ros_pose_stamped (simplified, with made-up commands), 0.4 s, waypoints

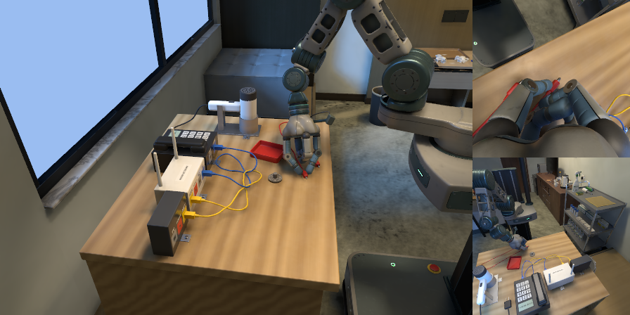R 460 -1 20, -16 47 -87, 95 30 -1, 7, tips 0 -10 160, -16 0 127, 0 16 159, 23 0 96. Camera 493 912 638, 16 -83 -54, -99 -17 -3
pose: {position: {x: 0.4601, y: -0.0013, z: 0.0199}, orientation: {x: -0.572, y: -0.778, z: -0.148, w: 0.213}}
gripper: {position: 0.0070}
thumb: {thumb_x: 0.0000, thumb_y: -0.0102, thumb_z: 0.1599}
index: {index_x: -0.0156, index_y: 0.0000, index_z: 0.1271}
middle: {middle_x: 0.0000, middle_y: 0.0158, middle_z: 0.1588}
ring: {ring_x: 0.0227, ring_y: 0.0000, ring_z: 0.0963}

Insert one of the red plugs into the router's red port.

pose: {position: {x: 0.4632, y: 0.0013, z: 0.0229}, orientation: {x: -0.573, y: -0.778, z: -0.151, w: 0.209}}
gripper: {position: 0.0000}
thumb: {thumb_x: 0.0000, thumb_y: 0.0074, thumb_z: 0.1509}
index: {index_x: -0.0192, index_y: 0.0000, index_z: 0.1232}
middle: {middle_x: 0.0000, middle_y: -0.0037, middle_z: 0.1480}
ring: {ring_x: 0.0235, ring_y: 0.0000, ring_z: 0.0980}
